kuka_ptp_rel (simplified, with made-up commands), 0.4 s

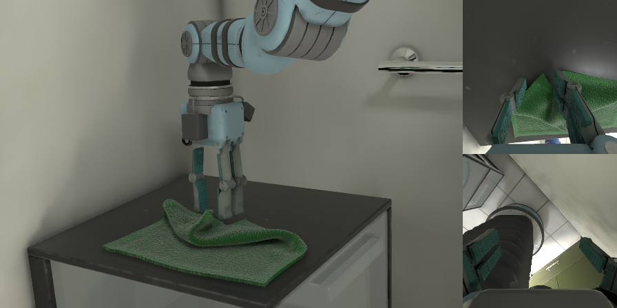R joints -7 0 90 0 -83 0, 266 -212 769, 0 0 -100, 0 -100 0, 120. L joints 47 18 39 9 -90 114, 479 373 911, -6 4 -100, -79 -61 2, 45. Torso joints 483. Camera -444 525 1227, 95 -19 -25, -21 -98 -6

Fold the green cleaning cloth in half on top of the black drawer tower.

R: PTP_REL {A1 0.25, A2 -0.12, A3 -0.29, A4 -0.16, A5 -0.04, A6 0.00}
R: GRIP(120.0)
L: PTP_REL {A1 4.98, A2 -1.84, A3 -12.27, A4 -4.40, A5 5.99, A6 0.42}
L: GRIP(27.7)
